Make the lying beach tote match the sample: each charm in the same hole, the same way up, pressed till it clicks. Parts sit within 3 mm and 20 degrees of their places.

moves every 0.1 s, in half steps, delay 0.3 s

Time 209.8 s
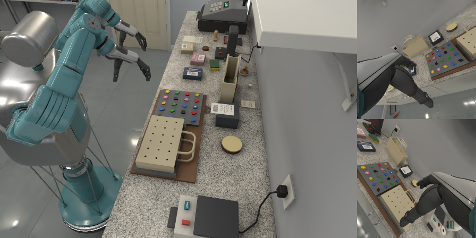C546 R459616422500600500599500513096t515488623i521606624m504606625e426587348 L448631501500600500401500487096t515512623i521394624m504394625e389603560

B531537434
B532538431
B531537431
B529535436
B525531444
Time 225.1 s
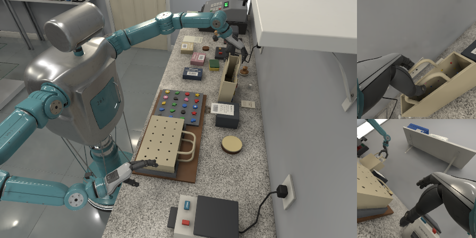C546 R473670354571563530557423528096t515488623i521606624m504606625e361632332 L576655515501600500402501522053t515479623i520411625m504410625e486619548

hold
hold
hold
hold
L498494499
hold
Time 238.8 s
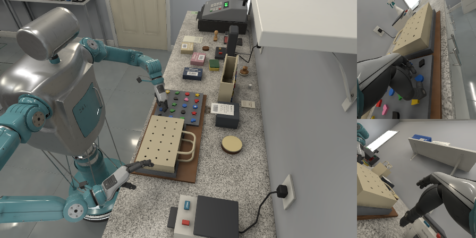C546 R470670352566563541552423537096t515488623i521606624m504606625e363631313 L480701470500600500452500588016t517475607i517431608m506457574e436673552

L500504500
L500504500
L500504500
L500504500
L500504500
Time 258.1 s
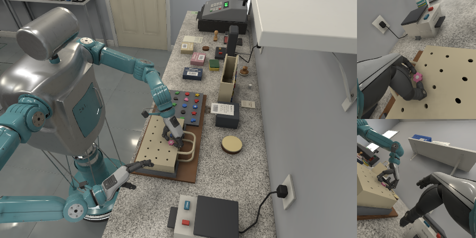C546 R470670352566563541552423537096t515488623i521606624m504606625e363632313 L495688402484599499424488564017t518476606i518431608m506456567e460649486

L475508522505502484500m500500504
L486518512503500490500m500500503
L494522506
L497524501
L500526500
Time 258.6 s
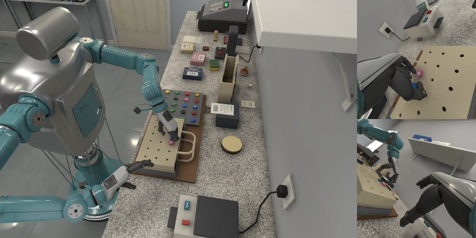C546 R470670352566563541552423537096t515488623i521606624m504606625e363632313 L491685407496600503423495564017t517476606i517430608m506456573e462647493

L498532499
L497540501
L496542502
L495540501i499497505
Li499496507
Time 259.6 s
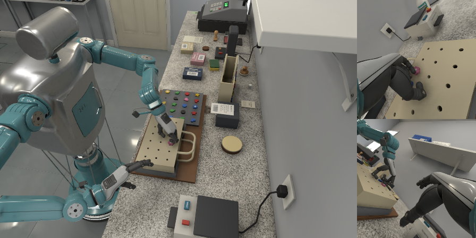C546 R470670353566563541551423537096t515488623i521606624m504606625e363632313 L491688407500600500423500564016t517476606i518433603m506456574e462650494

L520460545i498492504e509472536
L531484577i500502497e510488569
L540498597i501506495e505502585
L544502601e498506588
L544502601i501503497e494504587
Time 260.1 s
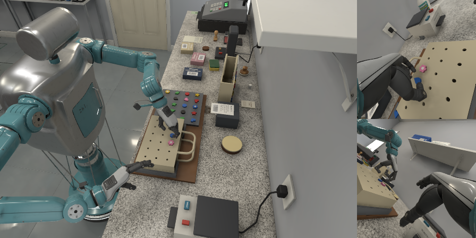C546 R470670352566563541552423537096t515488623i521606624m504606625e363631313 L494682416497600503423496564023t517478606i515422613m506456574e463646501

L541504602e490504583
L543504603e486504578
L544504601e481502573
L544504601e479500569
L544502601
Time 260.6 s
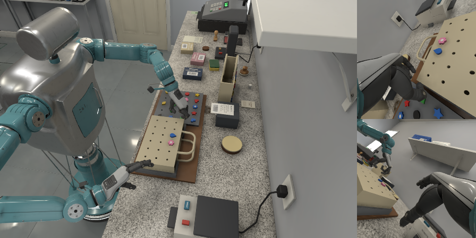C546 R470670352566563541552423537096t515488623i521606624m504606625e363631313 L505682443497600503423495564020t517478606i517428607m506456574e462647524

L543504603
L543506603500498500500
L544514601
L543524599
L539540594
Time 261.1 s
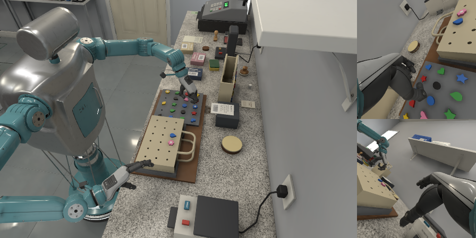C546 R470670352566563541552423537096t515488623i521606624m504606625e363631313 L517683471497600503423495564020t517478606i517428607m506456574e456648540

L538548588
L534550584e487510518
L527540568e491506511
L515522537e497502505
hold
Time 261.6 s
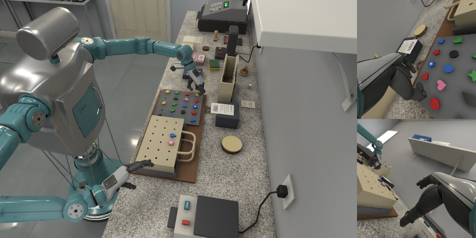C546 R470670352566563541552423537096t515488623i521606624m504606625e363631313 L527693495496600503423495563020t517478606i517428607m506456574e451651548

hold
hold
hold
hold
L499498497
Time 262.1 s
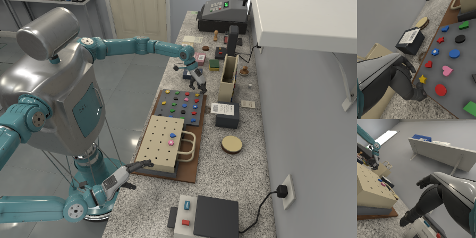C546 R470670352566563541552423537096t515488623i521606624m504606625e363631313 L529696500497600503423495563020t517478606i517428607m506456574e450651548

hold
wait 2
L502518501
L503536499498500499500
L501540498
L500530500
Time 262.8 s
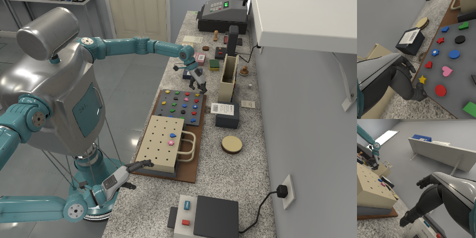C546 R470670352566563541552423537096t515488623i521606624m504606625e363631313 L529696500497600503423496563020t517478606i517428607m506456574e450651548

L499516502
hold
hold
hold
Lt500496500i500505500
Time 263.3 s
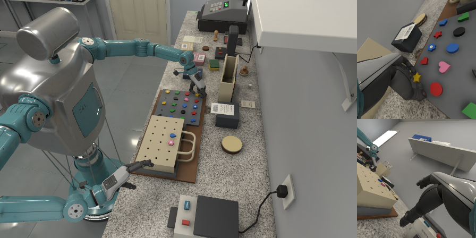C546 R470670352566563541552423537096t515488623i521606624m504606625e363631313 L529703500497600502423496563020t517478606i517428607m506456574e450654548

hold
hold
Lt501498500i501505500
Lt501498500i501505500
Li500502500
Lt500501499
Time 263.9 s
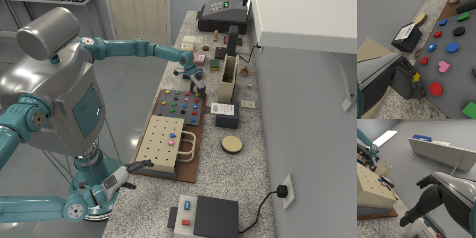C546 R470670352566563541552423537096t515488623i521606624m504606625e363631313 L529703500497600502423496563014t517474607i517434608m506456574e450654548

L500502500t499499499i500502499m500500498
L501488498m500500497
L499464497t500497499i501504498m500500497
L493442481i501504499m500500497
L480436453500502500500m500500497
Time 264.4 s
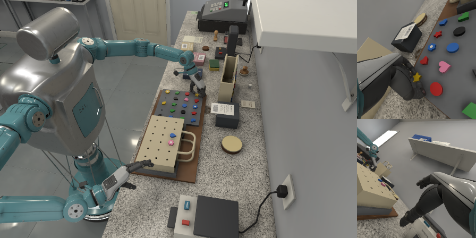C546 R470670352565563541552423537096t515488623i521606624m504606625e363631313 L529703500497600502423496563012t517473606i518435608m507456572e450654548

L471436429500504500500m500500497
L468442418m500500497
L466452414502504501500m500500497
L463464407e522482467
L462478404499504502500e524486461
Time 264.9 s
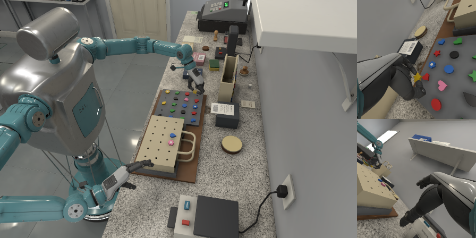C546 R470670352566563541552423537096t515488623i521606624m504606625e363631313 L524687486498600502424497565012t518473606i518435608m507456568e452649546

L461492402499504502500
L461500402499504502500
L462502400500504500500
L461502399498504499500
L460502401498504499500
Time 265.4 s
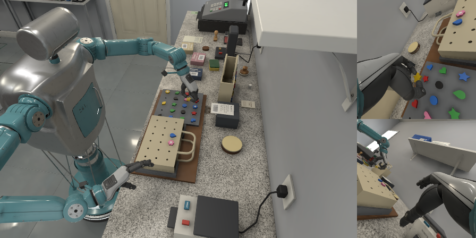C546 R470670352566563541552423537096t515488623i521606624m504606625e363631313 L514682461496600503426495567012t518473606i518435608m507456566e458647535

L461502402500504500500
L462502400500504500500e514494427
L463508410500504500500e510494434
L467514426498504499500
L478514452
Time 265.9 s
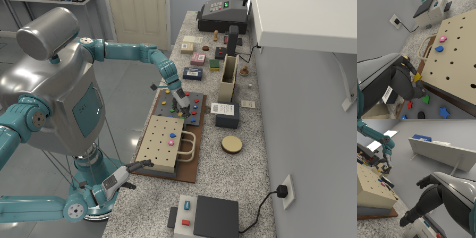C546 R470670352566563541552423537096t515488623i521606624m504606625e363631313 L504682434497600503429496570012t518473606i518435608m507456566e463647517

L490508478
hold
hold
hold
hold
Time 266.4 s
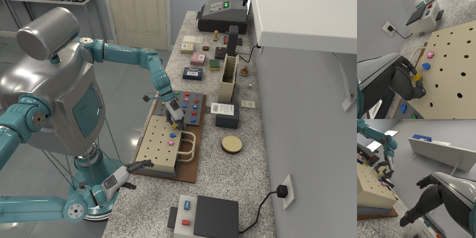C546 R470670352566563541552423537096t515488623i521606624m504606625e363631313 L499684423497600502430496571012t518473606i518435608m507456566e463648508

hold
L499502502503500499500
L499506502504500500500
L497508501
L500510500
L500510500
L500510500
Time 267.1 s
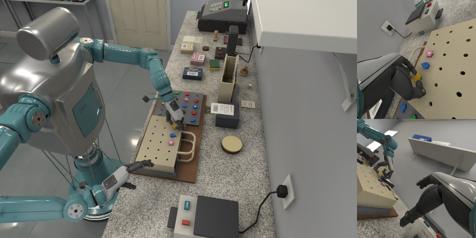C546 R470670352566563541552423537096t515488623i521606624m504606625e363631313 L498685423497600504430495571012t518473606i518435608m507456566e463648508

L500510500
L500508500
L500506500t500498499i500505498m500499500
hold
hold
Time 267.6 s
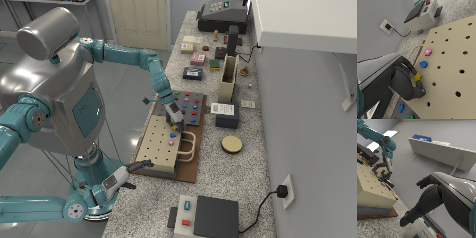C546 R470670352566563541552423537096t515488623i521606624m504606625e363631313 L498688423497600504430495571011t518472606i518435608m507456566e463649508

Li501503499
Lt499500500i501500500m500501500
L500502500t499501500i500499500
Lt500502500i500498500
Lt500503500i499497500
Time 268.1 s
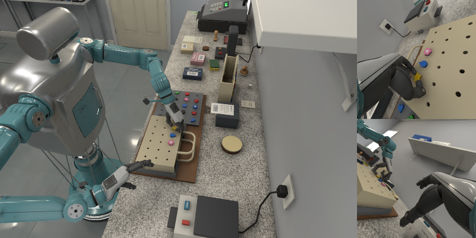C546 R470670352566563541552423537096t515488623i521606624m504606625e363631313 L498688423497600504430495571012t518472606i518435608m507456566e463649508

Lt500504500i500497500
Li500497500m500500502
Lt500501500m500500505
L500492500i499499499m500500506
L500478500t499500500m500500506
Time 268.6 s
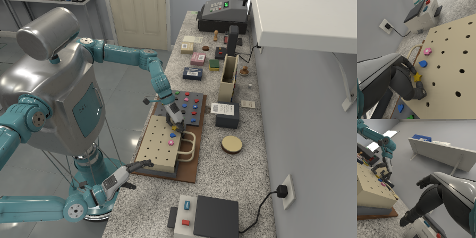C546 R470670352566563541552423537096t515488623i521606624m504606625e363631313 L498688423497600504430495571017t518476606i518431608m507456566e463650508

L495476504
L488486516498500499500
L483496525m500500501
L480502525
L484508518
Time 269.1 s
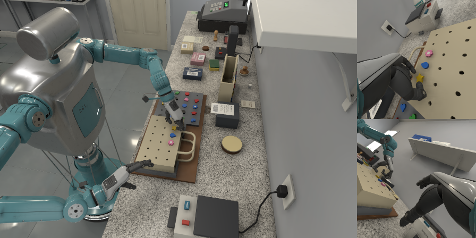C546 R470670352566563541552423537096t515488623i521606624m504606625e363631313 L497685424497600504430496571018t517477606i517430607m507457573e463648510

L493518508
L499524502
L500528500
L499532502i500499501
L497538501
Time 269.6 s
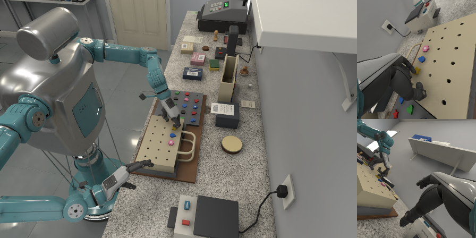C546 R470670352566563541552423537096t515488623i521606624m504606625e363631313 L494687428498600503430496571018t517477606i517431606m507457574e463650514

L496540502i499498504
Li499497506
Li498496507
Li498495508
Li498495508
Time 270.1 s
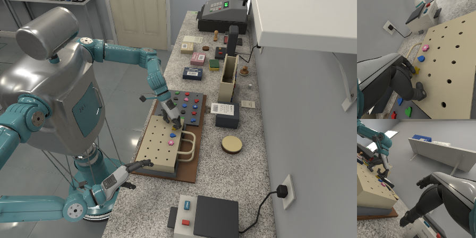C546 R470670352566563541551423537096t515488623i521606624m504606625e363632313 L495689428500600500429500571017t517477606i518432603m507457574e462652515

L495512504t500498500i499497505
L495468504t501493498i500503502m500500499e507468492
L499450521506498506500t502483494i502513495m500500497
L504462556502494501500t503475489i505523487
L507490589500492500500t500504502i500497502m500500502
L511502605500490500500i498489506m500500502
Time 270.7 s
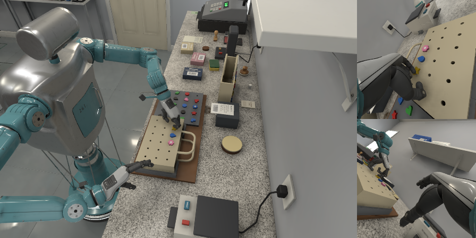C546 R470670352565563541552423537096t515488623i521606624m504606625e363631313 L494684428498600502430497571013t517473605i517433607m507457573e463648516

L511504609500490500500
L508504610500488500500m500500501
L508504610501488498500e457494591
L510506611501488498500e452490588
L511510609498488499500
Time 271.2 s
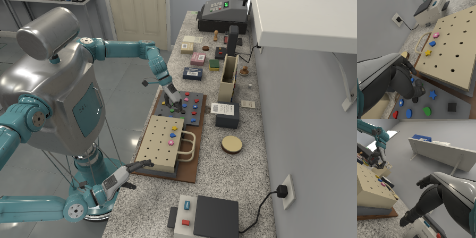C546 R470670352566563541552423537096t515488623i521606624m504606625e363631313 L497682453498600502424497565012t517472606i518433607m507457573e456649539

L511516609498488499500
L510528607500490500500
L509542601500490500500
L508550594500488500500
L508550587501488498500
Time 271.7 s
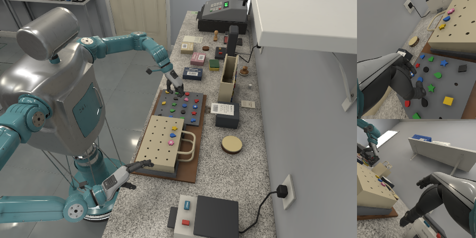C546 R470670352565563541552423537096t515488623i521606624m504606625e363631313 L499685483500600501417499556014t517474606i517433607m507457574e441648560

L506538564501492498500
L502518532
hold
L501500498
hold
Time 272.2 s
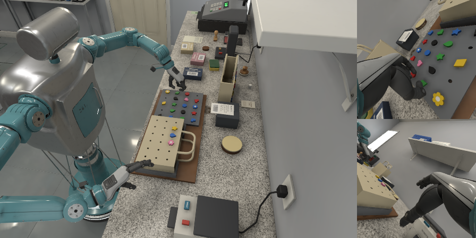C546 R470670352566563541552423537096t515488623i521606624m504606625e363631313 L501696504500600501413500548014t517474606i517433607m507457574e430648569

L500510500
L501528498497500501500
L501538498
L501534498
L500522500
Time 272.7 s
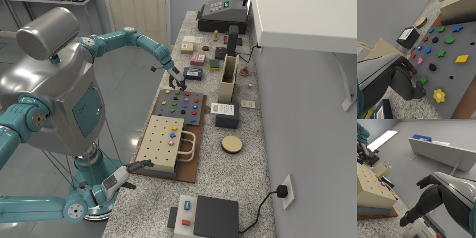C546 R470670352566563541552423537096t515488623i521606624m504606625e363631313 L501697504500600501413500549014t517474606i517433607m507457574e430649569

L500510500
hold
hold
hold
Lt500495500i500505500
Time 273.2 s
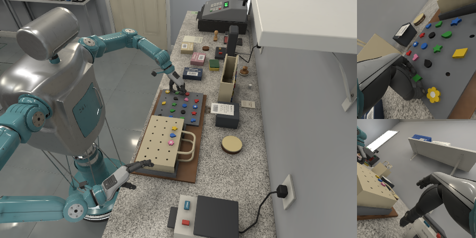C546 R470670352566563541552423537096t515488623i521606624m504606625e363631313 L501704504500600500413500549014t517474606i517433607m507457574e430650569

hold
hold
Li500505500
Lt500499500i500505500
Lt500501500i500501500
Lt500500499i500501499m500500499
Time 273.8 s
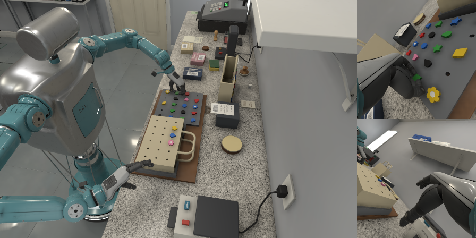C546 R470670352566563541552423537096t515488623i521606624m504606625e363631313 L501704504500600500413500549007t517469606i518437608m507457574e430650569

Lt500499498m500500497
L501488498t501497499i501504499
L501464498m500500497
L500444481500502500500m500500497e512480496
L496436453500508500500t500497499m500500497
